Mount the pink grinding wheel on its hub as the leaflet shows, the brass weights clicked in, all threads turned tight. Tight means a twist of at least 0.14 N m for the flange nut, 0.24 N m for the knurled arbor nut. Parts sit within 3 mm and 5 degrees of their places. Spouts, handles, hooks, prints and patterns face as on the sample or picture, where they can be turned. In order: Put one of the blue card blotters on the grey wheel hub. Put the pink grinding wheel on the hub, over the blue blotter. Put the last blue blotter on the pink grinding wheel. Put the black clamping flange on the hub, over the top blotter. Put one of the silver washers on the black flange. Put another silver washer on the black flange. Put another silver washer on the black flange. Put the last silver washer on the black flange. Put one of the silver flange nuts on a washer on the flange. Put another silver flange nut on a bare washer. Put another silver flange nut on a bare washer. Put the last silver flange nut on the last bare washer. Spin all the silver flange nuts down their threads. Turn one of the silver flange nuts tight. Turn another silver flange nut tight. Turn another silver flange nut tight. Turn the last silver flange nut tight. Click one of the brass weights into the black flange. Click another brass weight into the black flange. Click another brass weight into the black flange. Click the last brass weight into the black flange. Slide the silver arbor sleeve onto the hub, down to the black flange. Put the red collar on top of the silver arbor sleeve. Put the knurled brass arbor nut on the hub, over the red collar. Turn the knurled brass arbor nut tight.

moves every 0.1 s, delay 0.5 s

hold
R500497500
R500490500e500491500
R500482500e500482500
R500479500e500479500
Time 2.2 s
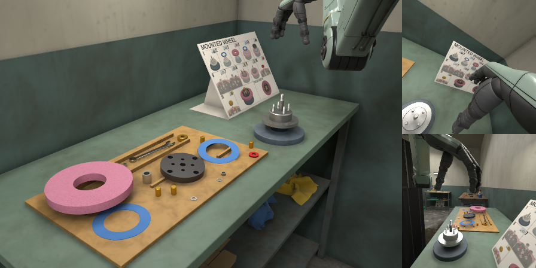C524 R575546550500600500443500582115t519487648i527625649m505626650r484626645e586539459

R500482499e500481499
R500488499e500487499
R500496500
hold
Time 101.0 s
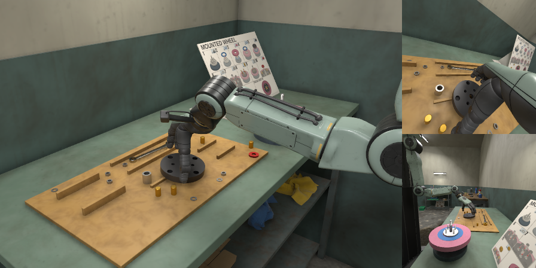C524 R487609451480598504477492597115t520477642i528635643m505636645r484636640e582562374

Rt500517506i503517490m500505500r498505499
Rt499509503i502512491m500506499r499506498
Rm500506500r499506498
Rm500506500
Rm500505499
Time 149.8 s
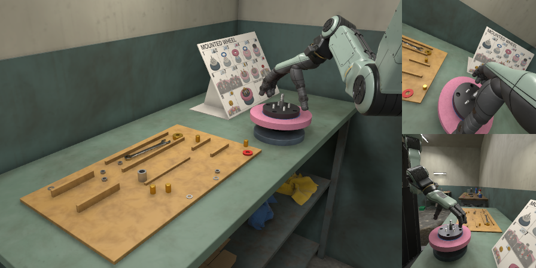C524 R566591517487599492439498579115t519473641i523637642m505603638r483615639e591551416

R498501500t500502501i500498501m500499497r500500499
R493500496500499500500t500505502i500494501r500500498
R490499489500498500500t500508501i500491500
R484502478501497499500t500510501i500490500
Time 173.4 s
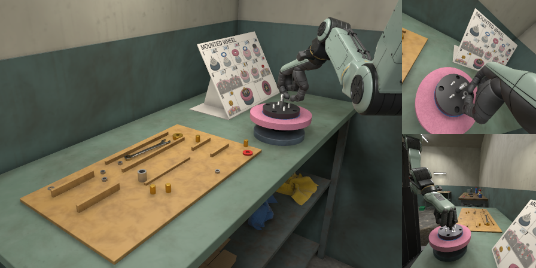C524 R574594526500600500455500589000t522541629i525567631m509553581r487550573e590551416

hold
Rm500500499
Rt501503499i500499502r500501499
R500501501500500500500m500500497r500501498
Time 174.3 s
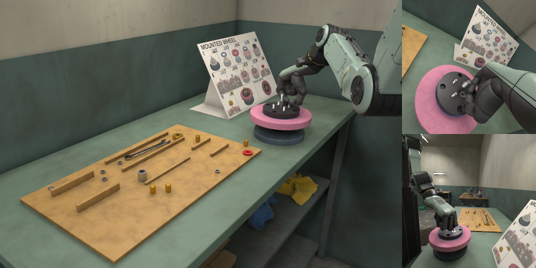C524 R574598526500600501455499589000t522543628i526564628m509553581r487550572e590551416

Rt501505498i500498500m500500499
hold
R500500500
hold
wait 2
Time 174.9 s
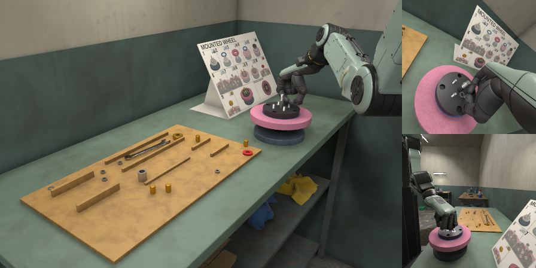C524 R574597526500600501455499589000t522543629i526563629m509553579r487550570e590551416

hold
Rt500503499i500499500
Rt500501500i500499500
Rt500499500i500501500
hold
Rt500498500i500502500
Rt500497500i499505500m500500502r500499502
Rt500495500i498509501m500499507r500499506
Rt500492500i498511500m499500507r500499507
Rt500495500i499508501m499500507r500499506
Rt500498500m499500505r500499504
Rm500500503
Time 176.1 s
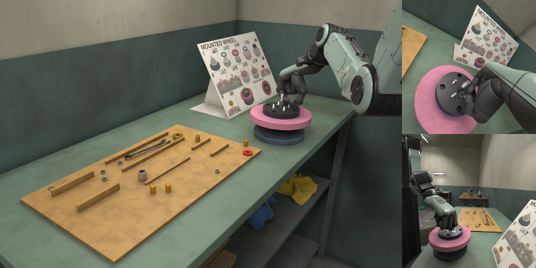C524 R574597526500600501455500589000t522542629i525564630m509553578r487550570e590551416

Rm500500502r500500502
hold
Rm500500501
hold
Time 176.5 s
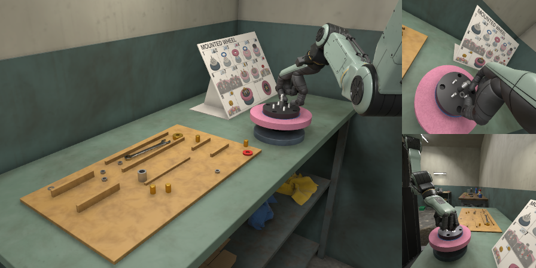C524 R574597526500600501455499589010t522535629i524576630m508553585r487549577e590551416

hold
R500498499t500497500i499503500
R500494498t500494500i499507499
R500484498499499500500t501491501i499509499
R499476500500497500500t500492500i499508500
R495480501501492501500
R492489501501486503500
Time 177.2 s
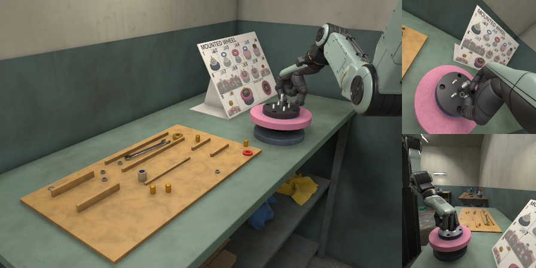C524 R574597526500600501455499589010t522535629i524577631m508552589r487548580e590551416

R492493502502483503500
R492495501502483503500
R491496501501484504500
R491498501501484504500
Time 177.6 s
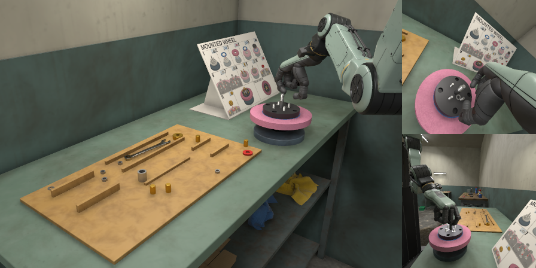C524 R574589526500600501452499588024t522526629i522587630m508552589r487548580e590551417

R494507501500488502500
R496515501500493501500
R498516500500496501500
R500512500
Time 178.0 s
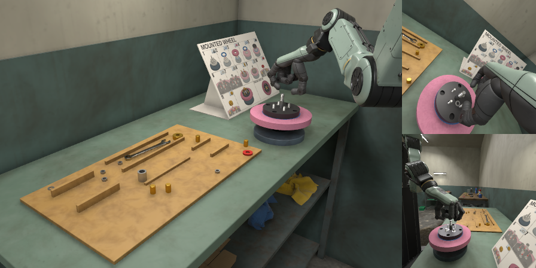C524 R570587526496600503434495575026t522525629i522588631m508552589r487548580e592548421

R501507500
hold
hold
hold
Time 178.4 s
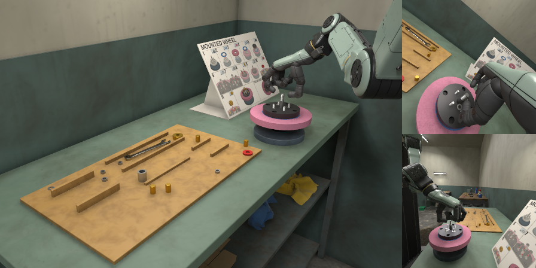C524 R567591527492600502421492561026t522525629i522588631m508552589r487548580e593546426

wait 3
R499503499
R499506499
R499509500
R499510500
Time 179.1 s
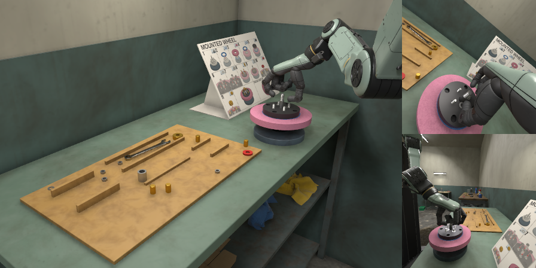C524 R567593527491600502421492560026t522525629i522588631m508552589r487548580e593545426

R500508500
R500506499
R500503500
hold
hold
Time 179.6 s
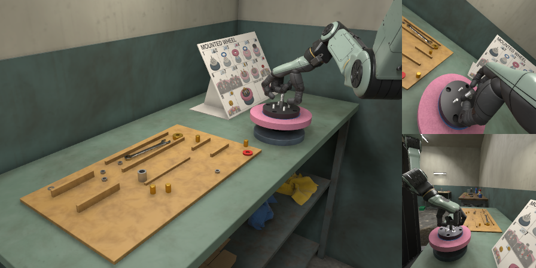C524 R567596527491600502421492560026t522525629i522588631m508552589r487548580e593546426

hold
hold
R500500500500500501500
hold
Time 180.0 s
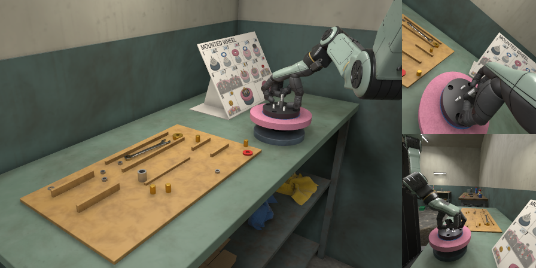C524 R567598526491600502421492560026t522525629i522588631m508552589r487548580e593546425

hold
hold
R500501499
hold
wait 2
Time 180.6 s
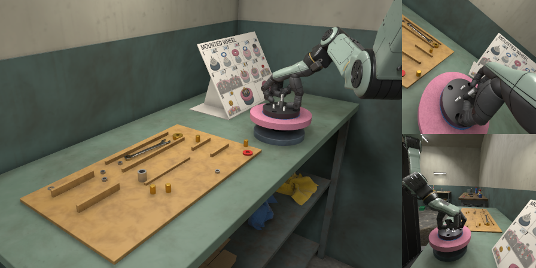C524 R567598527490600502421491560026t522525629i522588631m508552589r487548580e593546425

hold
hold
R500501500
hold
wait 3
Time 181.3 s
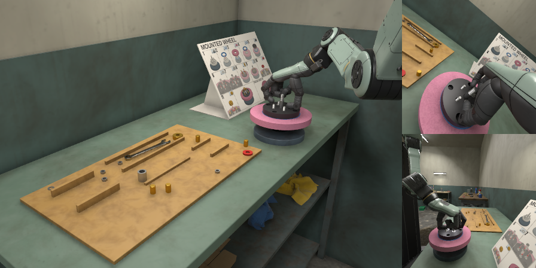C524 R567599527490600502421491560026t522525629i522588631m508552589r487548580e593546425

hold
Rt501499500
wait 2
R499499501
R499497501
R498498502
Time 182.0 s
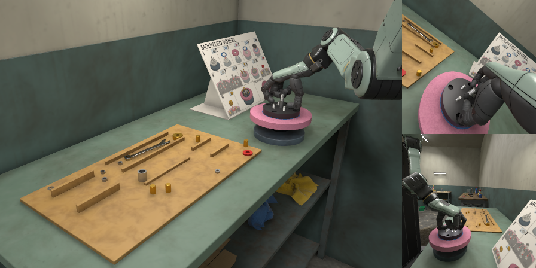C524 R567599527490600502421491560026t522525629i522588631m508552589r487548580e593546425

R497500502
R497502501t499500500
R499502501
hold
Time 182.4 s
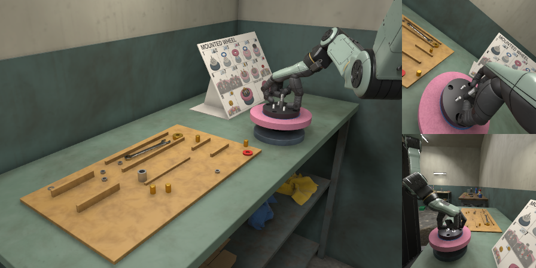C524 R567599527490600502421491560026t522524628i522588631m508552589r487548580e593546425

R500501500
hold
hold
R501501499t500500501
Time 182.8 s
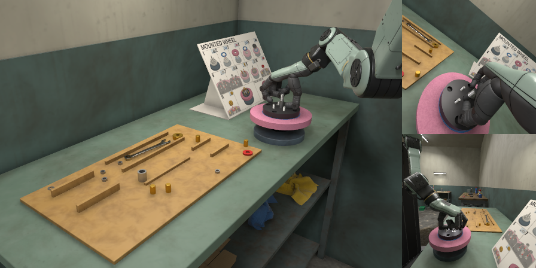C524 R565599527490600502421491560026t522524628i522588631m508552589r487548580e592545426

R502501497
R504501496
R504501496
R504501496
R504501496
R504501496
R504501496
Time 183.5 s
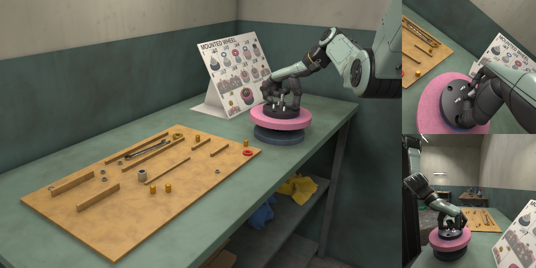C524 R566599527491600502421491560026t522525628i522588631m508552589r487548580e593546426

R504501497
R503500498
hold
hold
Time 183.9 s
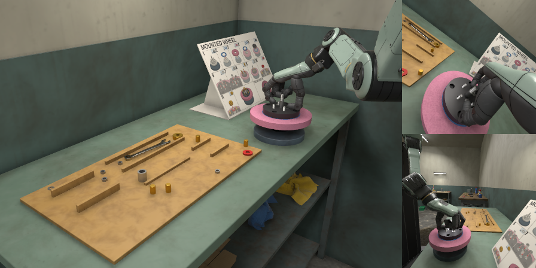C524 R568599525491600502421491560025t522525629i522588631m508552589r487548580e593547424

R500500500
Rt500499500
hold
hold
